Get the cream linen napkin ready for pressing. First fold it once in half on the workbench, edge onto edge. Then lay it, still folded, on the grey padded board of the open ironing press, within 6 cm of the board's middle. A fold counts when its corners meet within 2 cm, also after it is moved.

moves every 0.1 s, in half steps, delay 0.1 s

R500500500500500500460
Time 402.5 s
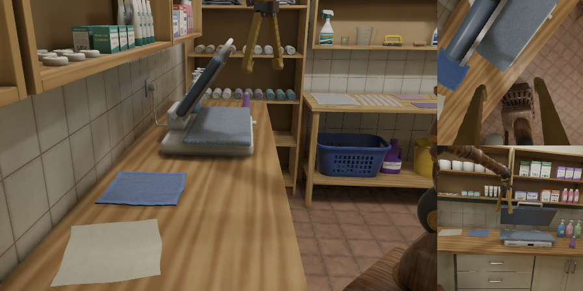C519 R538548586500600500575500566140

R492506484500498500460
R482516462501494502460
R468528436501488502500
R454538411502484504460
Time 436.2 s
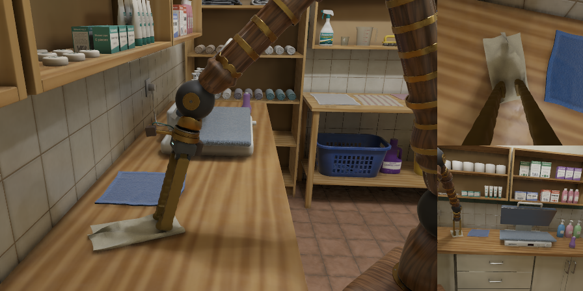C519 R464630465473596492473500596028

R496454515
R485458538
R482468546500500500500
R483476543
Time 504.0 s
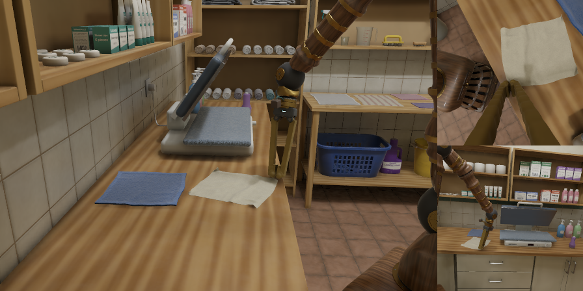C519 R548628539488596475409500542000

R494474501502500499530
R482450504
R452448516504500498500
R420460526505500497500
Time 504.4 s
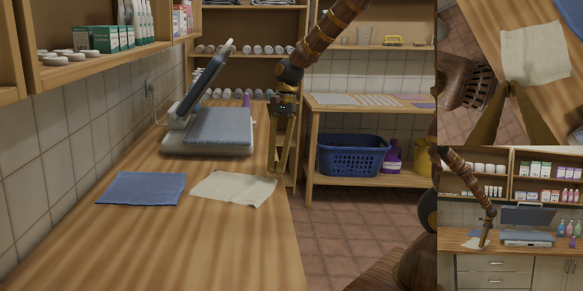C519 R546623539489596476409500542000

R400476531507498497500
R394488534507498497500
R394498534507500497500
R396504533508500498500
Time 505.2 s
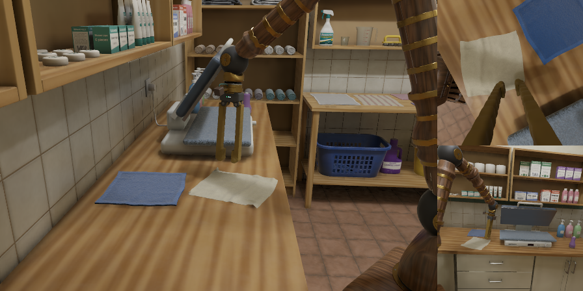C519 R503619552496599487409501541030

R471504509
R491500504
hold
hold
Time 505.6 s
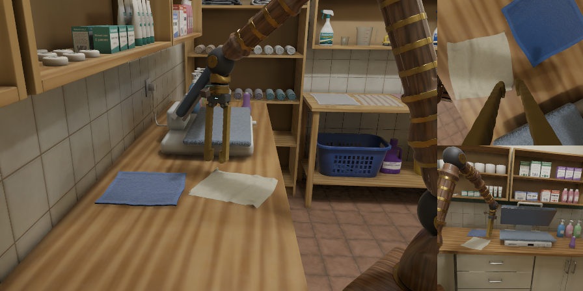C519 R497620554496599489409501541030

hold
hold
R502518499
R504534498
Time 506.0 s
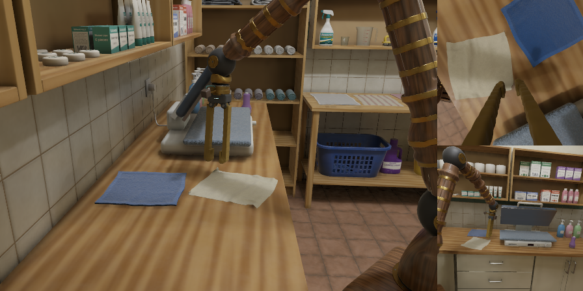C519 R497620554495599489409500541030

R504540498
R502536499
R502530499
R502522499
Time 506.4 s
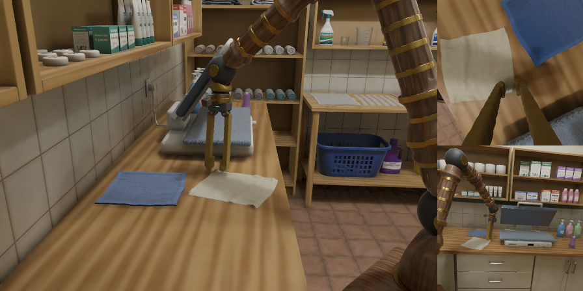C519 R498629554495599489409500541030

R500512500
R500504500
hold
hold
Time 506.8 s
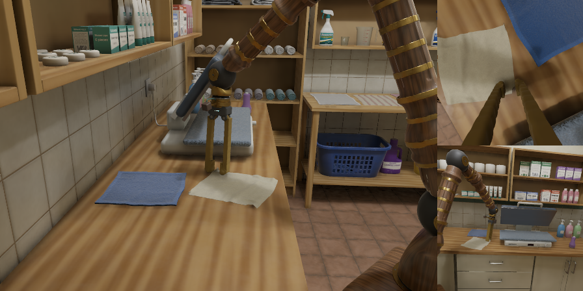C519 R498630554495599489409501541030

R500506500501500502470
hold
hold
hold
hold
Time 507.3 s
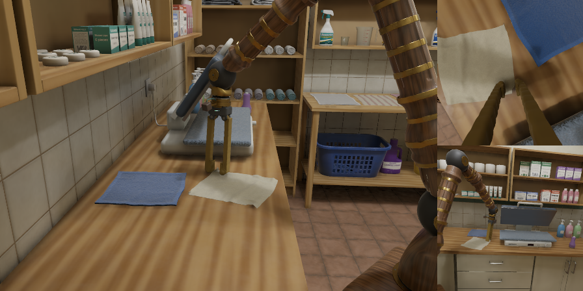C519 R498630554495599489409500541026

hold
hold
hold
hold
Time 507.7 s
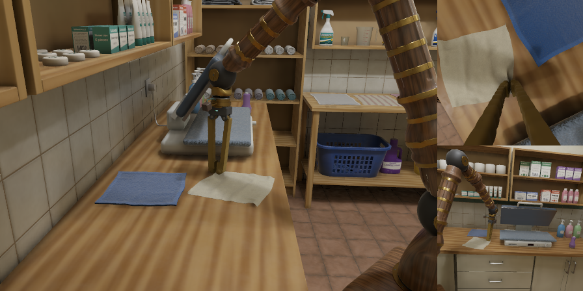C519 R498630554495599489409500541002

hold
hold
hold
R508480494498498501500
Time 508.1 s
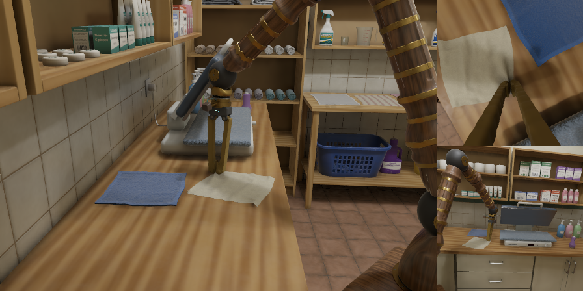C519 R498630554495599489409500541001

R520454486
R529434482496498502500
R537426480496496502500
R548428475495496503500
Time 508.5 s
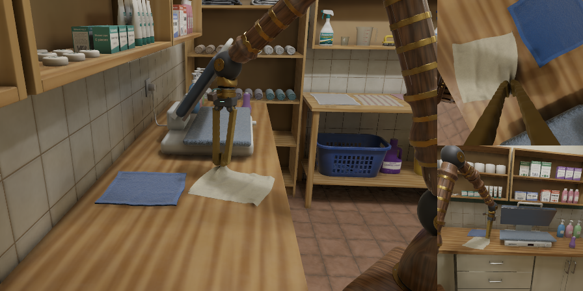C519 R504618551494599487408500539001

R555436472492496502500
R563446469492496502500
R568458471492496502500
R573484472490496502500
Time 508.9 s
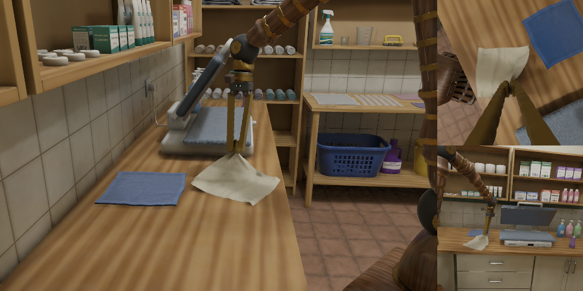C519 R517606544492598482407499537001

R574512474492496502500
R568534484494496501500
R558546493497494499500
R548554500498492496500
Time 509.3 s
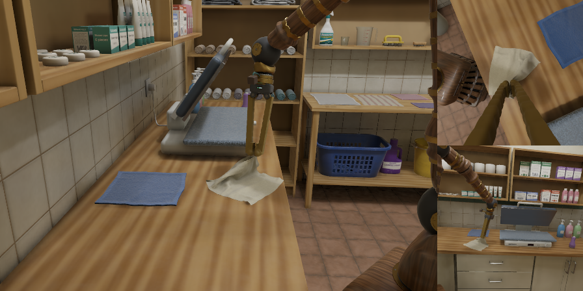C519 R532612541491597477406499534001

R537554503501492497500
R528552507501494497500
R522548505502494499500
R515544504
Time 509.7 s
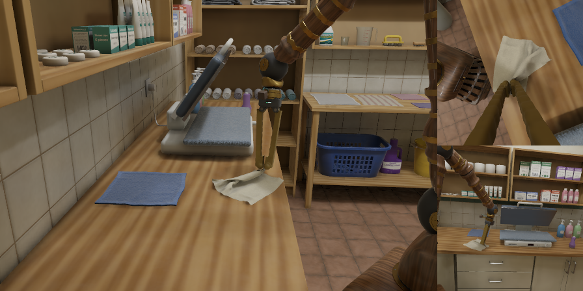C519 R538624542493597477404500529001

R511536504500498500500
R505520502
hold
R500500500
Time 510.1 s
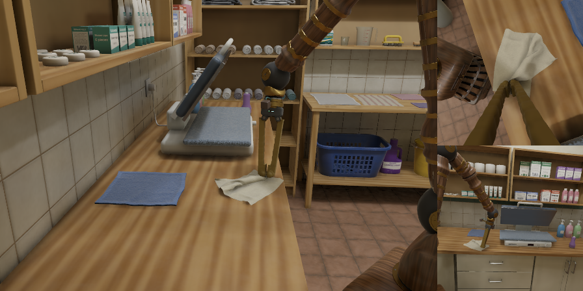C519 R540629542493597476404500528001

hold
R498500501
R495506504502498499500
R491512509502494499500
R482508517502492499500
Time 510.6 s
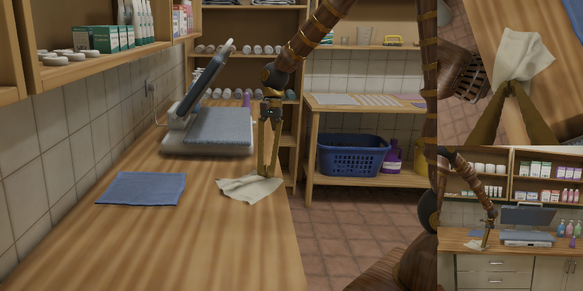C519 R539630543494597477404500526001

R472504526502490499500
R469504528502488499500
R471504527503488501500
R472504524503490501500
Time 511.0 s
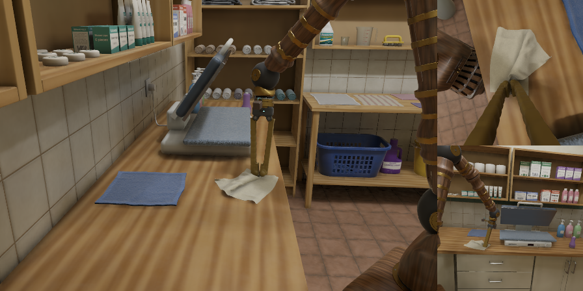C519 R533630549496597478402500518001

R475504523503492501500
R486504513502494499500
R495504504
hold
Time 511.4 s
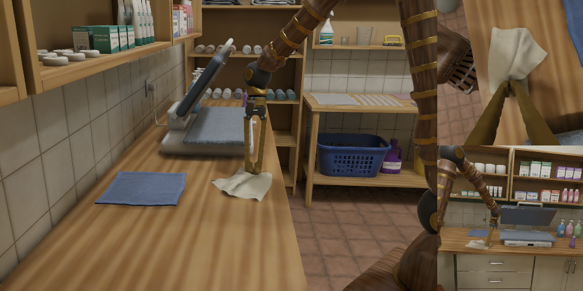C519 R529630552498598479401501514001

hold
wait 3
R497480499500502500500
R496454500
R491438500500504500500
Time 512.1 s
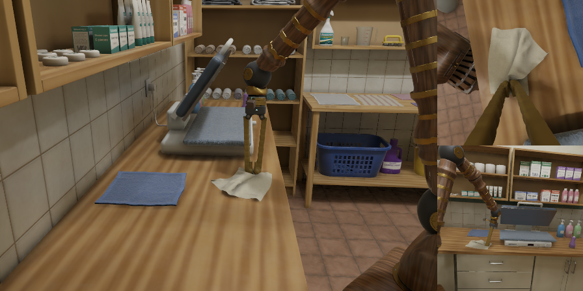C519 R529629552497598479401500514001

R487432500500506500500
R478430499500508500500
R473432499498508501500
R468438502498508501500
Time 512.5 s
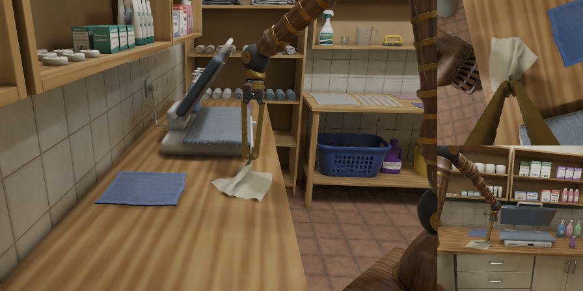C519 R526615552497598480402500519001

R468450502498510501500
R485474496498508501500
R510496493498506501500
R537516489
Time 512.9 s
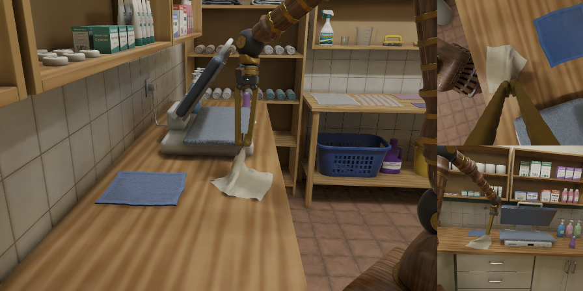C519 R521604551495598479403500525001

R552528489496500502500
R554540493496496502500
R548550500496494502500
R539552504497492499500
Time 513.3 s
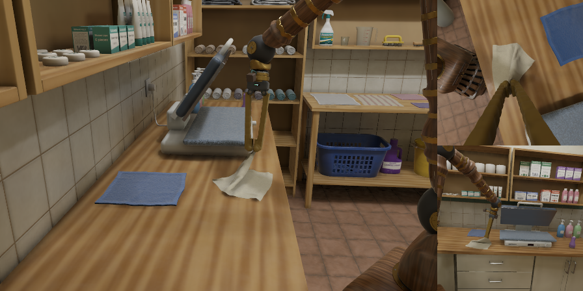C519 R531611550493597477403499524001

R531552505499492498500
R522550505
R518548505502496499500
R513542505502496499500
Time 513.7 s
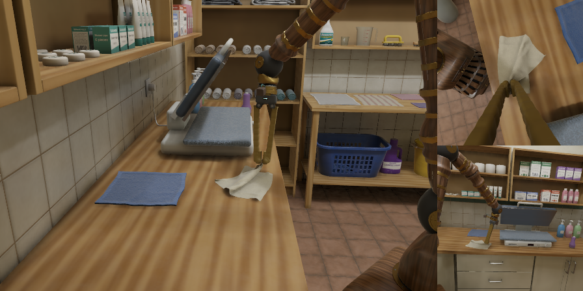C519 R537621551495597475402500521001

R509534505502496499500
R505518502
R503506501
hold
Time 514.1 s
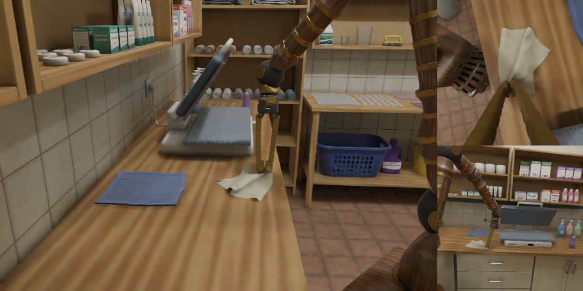C519 R539629552495597476402500518001

R500500500
hold
R500500500500500500529
hold
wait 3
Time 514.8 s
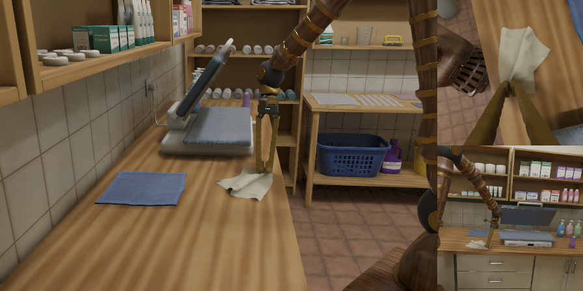C519 R539629552496597476402500518002

hold
hold
hold
hold
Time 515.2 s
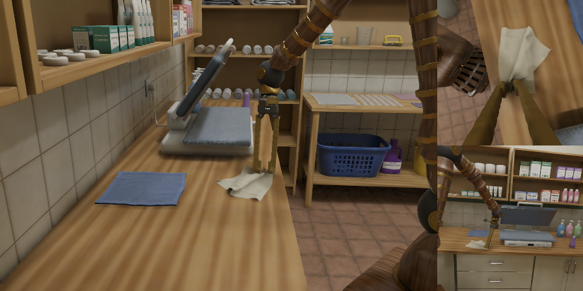C519 R539629552496597476402500518026

hold
R500486500
R497462499
R481450491500510500500
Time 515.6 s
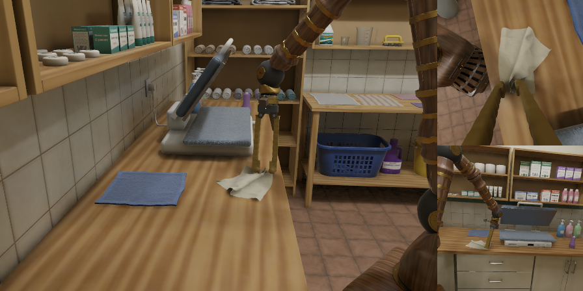C519 R539627552496597476402500518030

R452452478500528500500
R429464467500542500500
R418476461498548501500
R413488459498550501500
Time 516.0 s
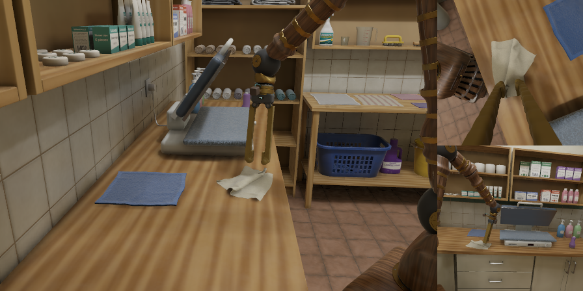C519 R528618546491597479408500540030

R411496460498550501500
R411504460499552503500
R413510461499552503500
R422512466497546504500
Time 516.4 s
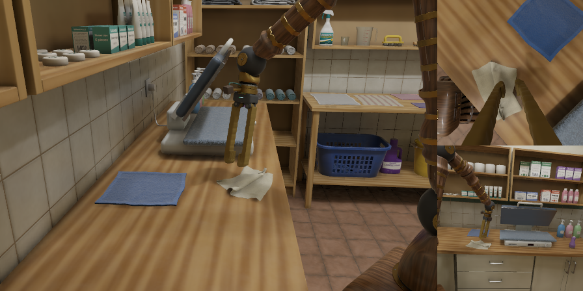C519 R509617537484597484430501571030

R436512472498538505500
R458508482500524504500
R482502491499510503500
hold
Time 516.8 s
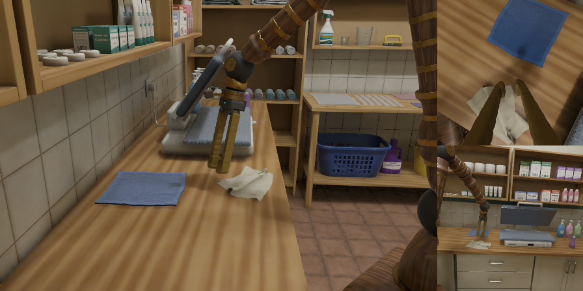C519 R498620532480597488447500585030

hold
hold
R503518496500502500500
R506536495
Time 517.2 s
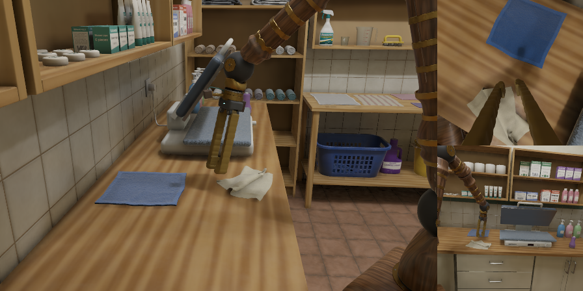C519 R497620532479597487448500586030

R506542493500502500500
R505538496500502500500
R503530496
R502522499
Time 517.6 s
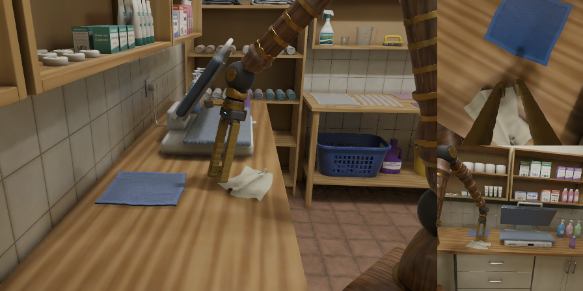C519 R498628531479597488450500586030

R500512500
hold
hold
hold
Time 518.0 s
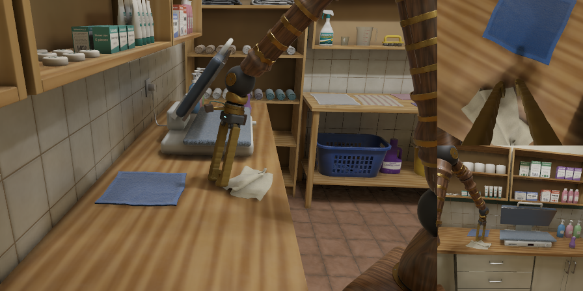C519 R499630531479597487450501586031

hold
R500504500501500502469
hold
hold
hold
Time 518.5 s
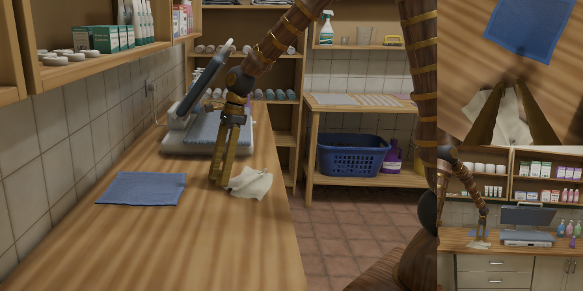C519 R499630531479597487450501586029

hold
hold
hold
R500504500
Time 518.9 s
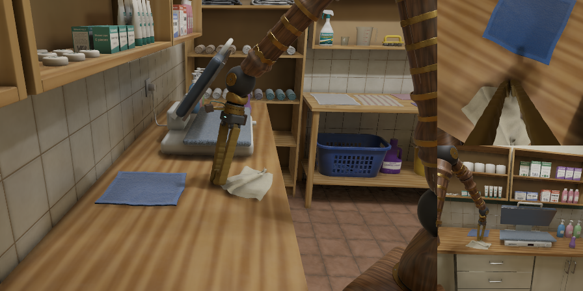C519 R499630531479597487450500587002

hold
hold
hold
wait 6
R500478491500492500500
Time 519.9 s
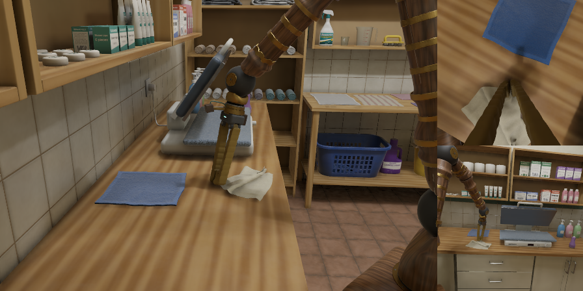C519 R499630531479597487450500587001

R503450483500484500500
R505430478500478500500
R508424474500474500500
R517426470500472500500
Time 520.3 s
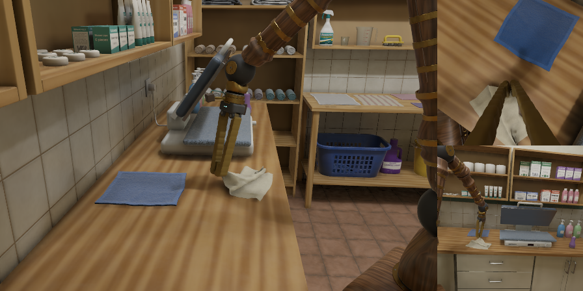C519 R499619527481597485439500579001

R527430468500472500500
R536442463498470501500
R545460459497468499500
R551490454499468498500
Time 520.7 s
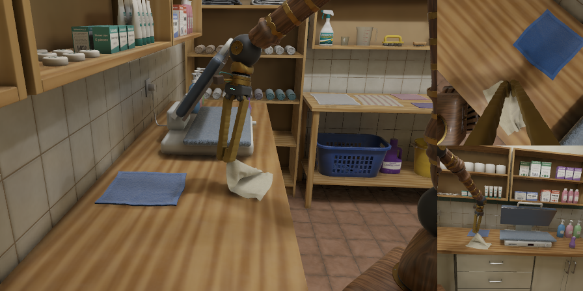C519 R506605520484597482423499564001

R554520450499470498500
R552538451499472498500
R547546458497474499500
R539552466498478501500
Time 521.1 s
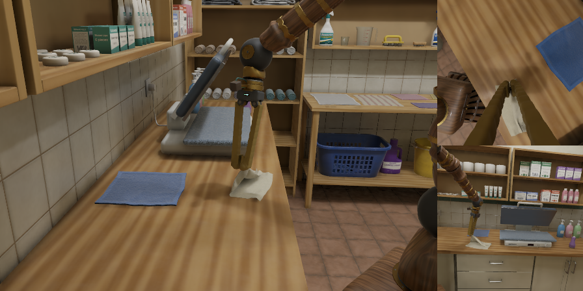C519 R518612509489597478410500544001

R533554471500482500500
R524554480499488498500
R516552486499492498500
R511548490
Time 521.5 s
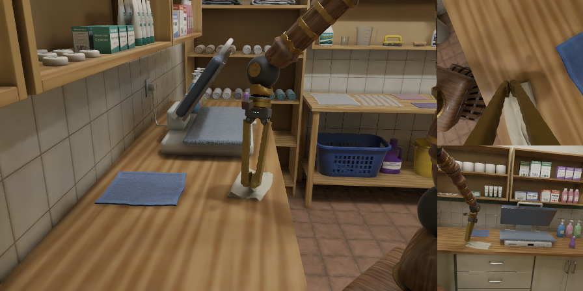C519 R524622504491597477406500535001

R506538495
R504522498
hold
hold
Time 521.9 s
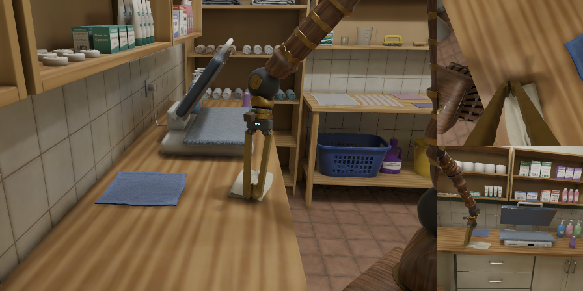C519 R525629503492597477406500534001

hold
R500498500500500500527
hold
R500500500
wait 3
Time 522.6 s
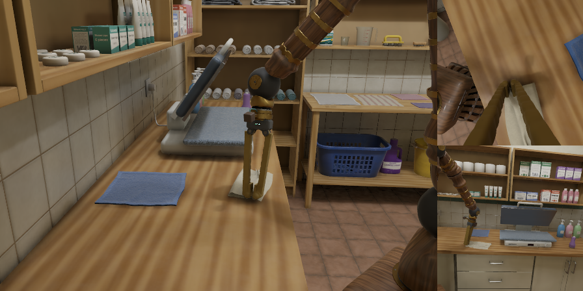C519 R525629503492597477406500534011

hold
hold
R507500497
R523500492
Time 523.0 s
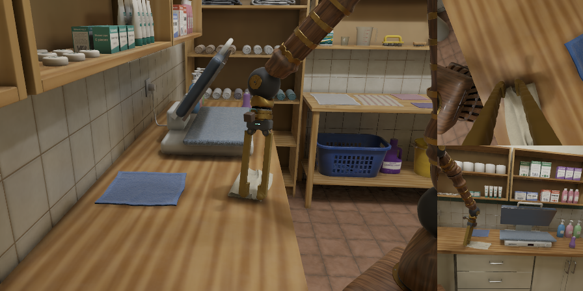C519 R525629503492597477406500534028

R532500487
R533500487
R530502488
R526506490
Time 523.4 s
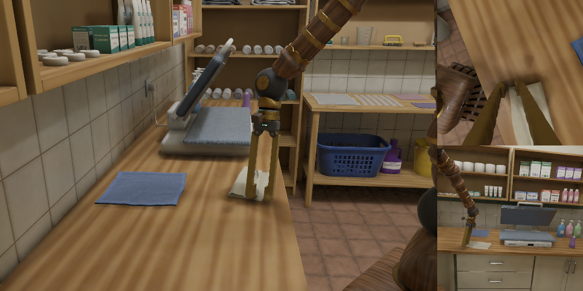C519 R531629501491597477406500534028

R517506494
hold
hold
hold
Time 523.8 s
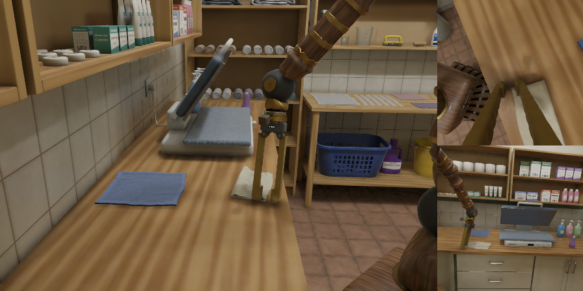C519 R535630500491597477406500534028

R500478500
R500456504
R500450529500498500500
R498456556
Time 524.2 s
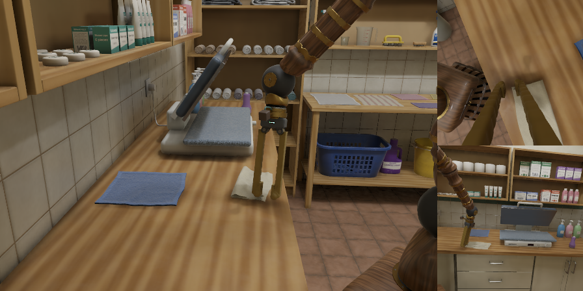C519 R535625500491597477406500534028

R498468580502496499500
R498480596504496498500
R500488599504496498500
R499494598504494498500
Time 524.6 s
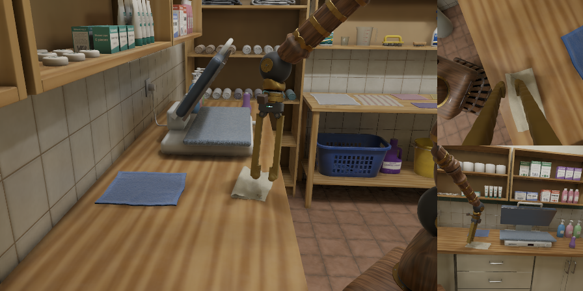C519 R534618516492597477405500532028

R497498594
R498504589504496498500
R498506585505496497500
R497508583505496497500
